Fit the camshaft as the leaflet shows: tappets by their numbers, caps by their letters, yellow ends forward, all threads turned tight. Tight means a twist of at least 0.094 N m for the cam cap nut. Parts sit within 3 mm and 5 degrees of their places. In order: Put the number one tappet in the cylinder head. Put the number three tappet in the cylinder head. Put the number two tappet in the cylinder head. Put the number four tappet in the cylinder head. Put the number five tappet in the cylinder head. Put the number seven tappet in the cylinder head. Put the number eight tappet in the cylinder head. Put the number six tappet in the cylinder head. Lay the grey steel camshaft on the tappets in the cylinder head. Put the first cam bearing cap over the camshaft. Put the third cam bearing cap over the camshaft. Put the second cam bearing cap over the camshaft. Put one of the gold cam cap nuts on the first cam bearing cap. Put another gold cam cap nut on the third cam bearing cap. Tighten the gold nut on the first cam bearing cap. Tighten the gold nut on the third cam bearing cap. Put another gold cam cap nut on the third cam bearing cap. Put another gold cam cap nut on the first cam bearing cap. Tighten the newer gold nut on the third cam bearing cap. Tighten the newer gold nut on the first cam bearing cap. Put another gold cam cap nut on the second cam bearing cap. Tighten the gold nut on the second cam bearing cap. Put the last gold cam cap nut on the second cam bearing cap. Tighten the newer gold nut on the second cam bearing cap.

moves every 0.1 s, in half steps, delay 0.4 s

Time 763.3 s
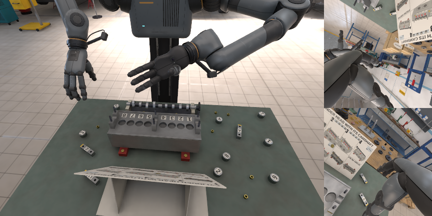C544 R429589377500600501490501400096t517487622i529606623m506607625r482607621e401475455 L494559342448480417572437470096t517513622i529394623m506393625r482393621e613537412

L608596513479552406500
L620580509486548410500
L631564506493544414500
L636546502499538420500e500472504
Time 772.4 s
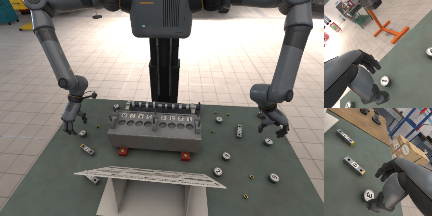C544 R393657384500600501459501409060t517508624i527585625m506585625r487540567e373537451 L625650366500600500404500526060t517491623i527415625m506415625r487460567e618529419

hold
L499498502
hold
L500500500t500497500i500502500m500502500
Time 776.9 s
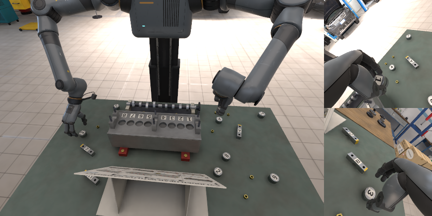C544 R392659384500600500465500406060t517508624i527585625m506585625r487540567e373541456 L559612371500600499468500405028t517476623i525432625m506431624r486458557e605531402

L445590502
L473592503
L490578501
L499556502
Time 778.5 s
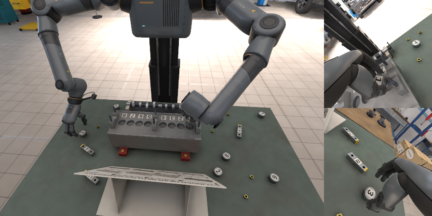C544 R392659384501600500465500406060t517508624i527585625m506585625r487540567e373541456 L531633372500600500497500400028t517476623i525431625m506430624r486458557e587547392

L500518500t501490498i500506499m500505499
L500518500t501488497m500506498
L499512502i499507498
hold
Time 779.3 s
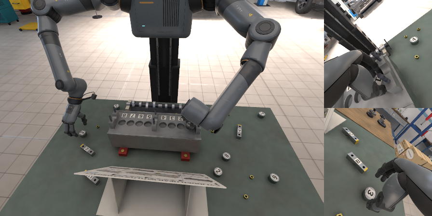C544 R392659384501600500465500406060t517508624i527585625m506585625r487540567e373541456 L532640372500600500497500400028t517475623i525432625m506431624r486458557e586551393

R498528503m500495500e504538521 Lt500501500i500499500m500499500
R498534503t500504500i500495500m500496500e506548525 Lt500501500i500499500m500499500
R499532502t500506500m500497500r500500499e508546526 L500498500t500502500i500498500m500498500
R499528502t500501500m500499500e508540521 Lt500502500i500498500m500498500
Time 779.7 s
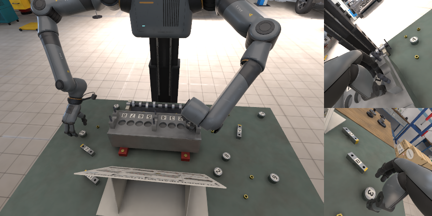C544 R392660384500600500465500406057t517510624i527584625m506583625r487540567e373541456 L532640372500600500497500400028t517476623i525432624m506431624r486458557e586551393

R499522502t500504500i500497500m500497500e509532517 Lt500505500i501494500m500495500r500501502
R500512500t500499500i500499500m500501500 L502498501t500511500i501489500m500489500r500501505
Ri500501500m500501500r500500501 L502494501t500512500i501487500m500488500r500501505
Ri500501500 L500472500r500501506
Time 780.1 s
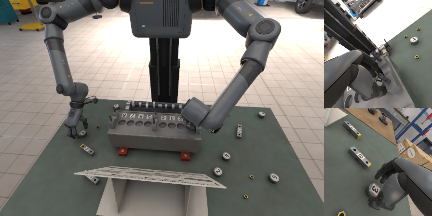C544 R392668385501600500465500406046t517516624i526579625m506578625r487540566e375553461 L532639372500600500497500400033t517478624i526429625m506428625r486458557e586550393

L500444500r500501505
L508414495r500501504
L518394490500502500500
L539396477500520500500r500500501
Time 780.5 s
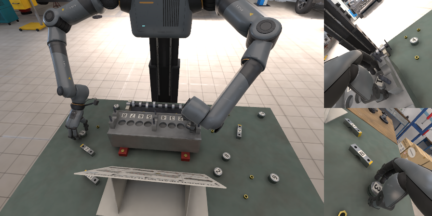C544 R392669385501600500465500406046t517515624i526578625m506579625r487540567e376555462 L532638372500600500497500400055t517489624i527417625m506417625r487459561e586550393

L563414461500540500500
R500500500 L584454445503564499500
L596498436501582498500
L588538429501588498500
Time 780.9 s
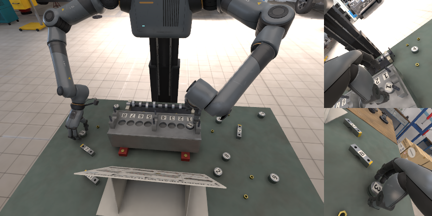C544 R392669385501600500465500406047t517515624i526578625m506579625r487540567e376555462 L535618370500600499495499400060t517491623i527415625m506415625r487460566e592541393

L573566424501590498500
L544588426499592497500
L522604432498592499500e458524480
L504612438498592499500
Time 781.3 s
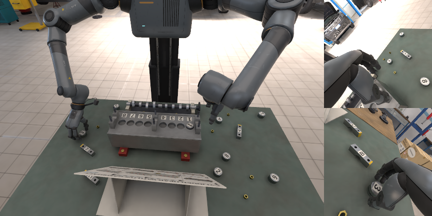C544 R392669385501600500465500406047t517515624i526578625m506579625r487540567e376555462 L555613356499600500440499420060t517492623i527415625m506415625r487460566e593532393

L494612443498590499500
L490608450498584499500
L491596457498574499500
L492576470497554501500
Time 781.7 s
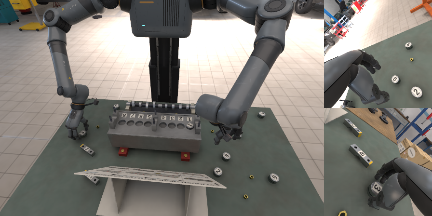C544 R392669385501600500465500406047t517515624i526578625m506579625r487540567e376555462 L561631342499600501405500468060t517492623i527415625m506415625r487460566e586535390

L497556482497532501500
L498532492498516499500
hold
hold
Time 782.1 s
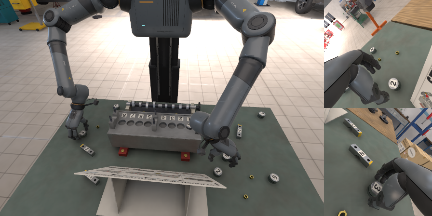C544 R392669385501600500465500406047t517515624i526578625m506579625r487540567e376555462 L559653332500600501403500525060t517492623i527415625m506415625r487460566e578545388

hold
Rt500506500i499494500m500494500
R502498501t500511500i499489500m500489500
Rt500507499i500497499m500497499r500500499
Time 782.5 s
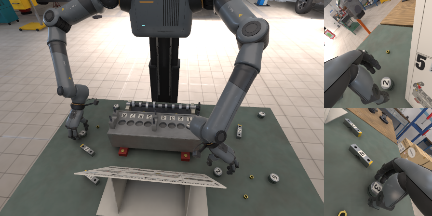C544 R392669385501600500465500406047t517515624i526578625m506579625r487540567e376555462 L559658330501600500406500535060t517492623i527415625m506415625r487460566e575549388

R500502500t500501500i500498500m500499500
Rt500499500i500499500m500499500
Rt501510498i499493499m500493499r500500499
Rt502522494i499488497m500488496r500500497
Rt502524493i499487497m500488496
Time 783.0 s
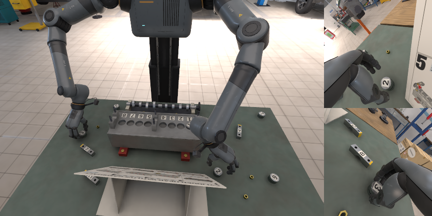C544 R392669385501600500465500406031t517523624i526571625m506571625r487540567e376555462 L559658330500600500406501535060t517492623i527415625m506415625r487460566e575549388

Rt501520494i499489497m500491496r500500497
Ri499489497m500490497r500500497 L500500500
Rt502518495m500491497
R500494500t502517496i499490498m500492498r500500497
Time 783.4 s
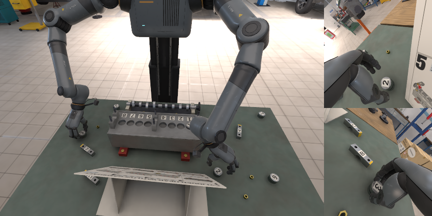C544 R392669385501600500465500406027t517525623i526569624m506569624r487540565e376555462 L559658330501600500406501535060t517492623i527415625m506415625r487460566e575549388

R502470501t502516496i499491498
R502442501t501515496m500493498r500501497
R504412500500496500500t501514497i499492498
R512390500500494500500t501513497m500494498r500501498
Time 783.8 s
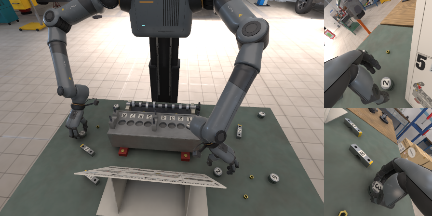C544 R392669385501600500465500406027t517525623i525569624m506569624r487540561e376555462 L559659330501600500406501535060t517492623i527415625m506415625r487460566e575549388

R524378498502494501500t501512497i499493498r500501499
R536378498502494501500t501511498r500501499
R555386498500494500500m500495499r500501499
R572396496500494500500
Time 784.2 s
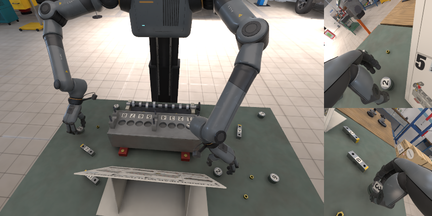C544 R393654385500600500467500406027t517525623i525569624m506569624r487541558e372540464 L559659330501600500406501535060t517492623i527415625m506415625r487460566e575549388

R592414494501494498500t501512497
R606436493501492498500
R618458493500492500500
R624476490500494500500
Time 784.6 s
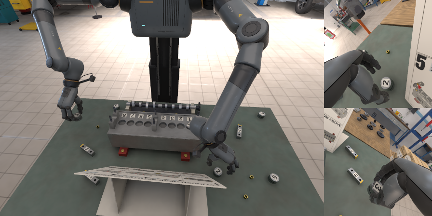C544 R402629384500600500471499404028t517524623i525568624m506568624r486542557e372523465 L559659330501600500406501535060t517492623i527415625m506415625r487460566e575549388

R625488488500494500500
R627494489500494500500
R628496492500494500500
R628496492500494500500
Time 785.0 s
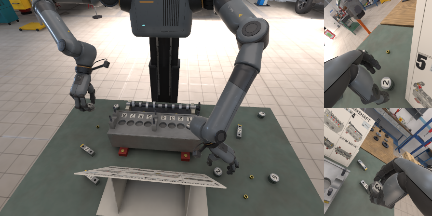C544 R426616382500600500476500403027t517524623i525568624m506569625r486543556e372532459 L559658330501600500406501535060t517492623i527415625m506415625r487460566e575549388

R629494490500494500500
R631496491500494500500
R630500493501494498500
R630504493499494497500e599518400
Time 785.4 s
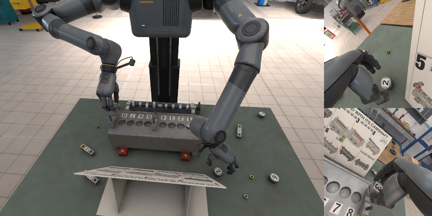C544 R451615380500600500479500402027t517524623i525568624m506569625r486543556e377550446 L559659330501600500406501535060t517492623i527415625m506415625r487460566e575549388

R628516492499494497500e602480391
R621530492500494500500e605464402
R598550495500494500500e596466429
R572566496501494498500e577472453
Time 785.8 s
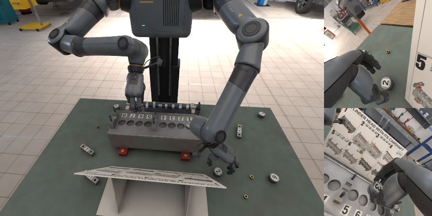C544 R483615377500600501484501401027t517524623i525568624m506569625r486543556e401566420 L559659330501600500406501535060t517492623i527415625m506415625r487460566e575549388

R538564499501496498500m500494498e551482472
R513550501e527488486
R502528501499498497500e508494495
hold
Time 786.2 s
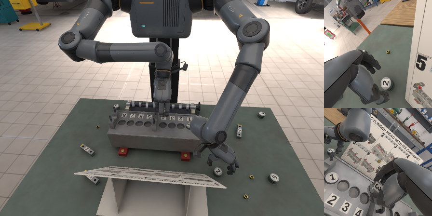C544 R505622375499600500488500401027t517524623i525568624m506569625r486543556e419561405 L559659330500600500406500535060t517492623i527415625m506415625r487460566e576549388

hold
hold
R500508500499500502500t502513497
R501516498498500503500e516494493
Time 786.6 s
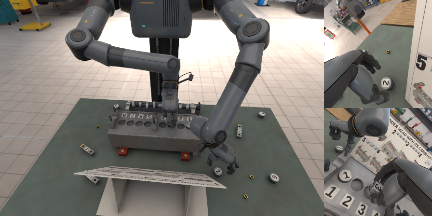C544 R510633375500600500490500400027t517524623i525568624m506568624r486543556e426558400 L559658330500600500406501535060t517492623i527415625m506415625r487460566e576549388

R501518498498500503500e520488491
R500516500e514490492
R499518502e510494494
R499516502e510492494
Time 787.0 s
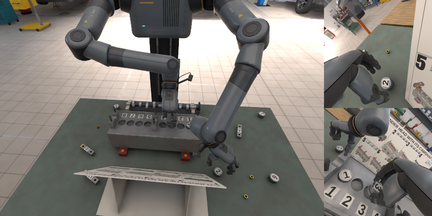C544 R510634375499600499490499400027t517524623i525568624m506568624r486543556e428558400 L559659330500600500406501535060t517492623i527415625m506415625r487460566e576549388

R500514500e512492495
R500514500e509494496
Re507496497
hold
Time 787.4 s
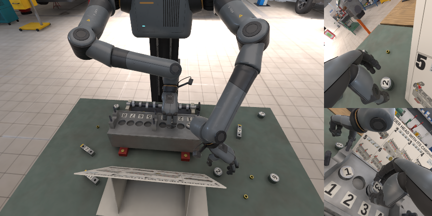C544 R510638375498600498490498400027t517524623i525568624m506568624r486543556e430556399 L559659330500600500406500535060t517492623i527415625m506415625r487460566e576549388

hold
hold
Rt500507499i500497500m500497499 L501514498t500495500i499505500m500505500
R500498500t499500500i500499500m500499500 L504528498
